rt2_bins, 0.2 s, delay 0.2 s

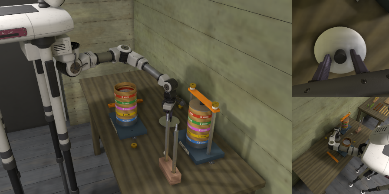R 718 -249 787, 0 -1 -100, -79 -61 0, 46. Base. Camera -88 -1309 1673, 45 75 -49, 85 -52 0

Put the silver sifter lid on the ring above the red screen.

0 128 128 127 128 128 128 242 128 128 128
